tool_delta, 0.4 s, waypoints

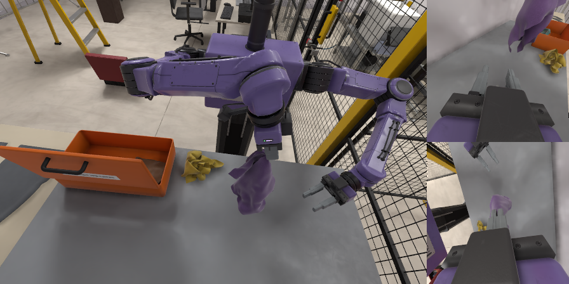R 160 382 273, 35 94 -5, -15 1 -99, 2. L 355 617 250, -87 33 -35, -34 9 93, 41. Base. Camera 1657, 4 78 62, 100 -4 0

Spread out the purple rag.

R500500500500500500501 L507517557497504498500
